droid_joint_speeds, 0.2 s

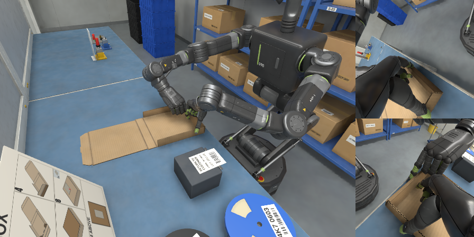R joints 92 2 -72 25 -70 98 105, 582 -32 821, -26 -6 -96, -27 96 1, 68, tips 16 -11 123, 14 101 125, 6 43 74, -10 40 66, -21 39 59. L joints 73 21 -45 73 90 -93 -78, 563 71 833, 18 -12 -98, 45 89 -2, 78, tips 16 18 121, 18 -107 124, 6 -43 72, -10 -40 65, -21 -39 59. Torso joints 179. Base. Camera 949 630 1386, -37 -69 -62, -89 46 2

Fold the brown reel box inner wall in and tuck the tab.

[-0.10, 0.30, 0.03, 0.59, 0.01, -0.22, 0.43, 0.33, 0.000, -0.009, -0.001, 0.006, 0.016, -0.003, 0.000, 0.000, 0.000, 0.000, 0.000, 0.000, 0.000, 0.000, 0.000, 0.00, 0.01, 0.01, 0.00, 0.00, -0.01, 0.00, 0.35, 0.000, 0.000, 0.000, 0.000, 0.000, 0.000, 0.000, 0.000, 0.000, 0.000, 0.000, 0.000, 0.000, 0.000, 0.000, 0.000, 0.000, 0.000, 0.00]
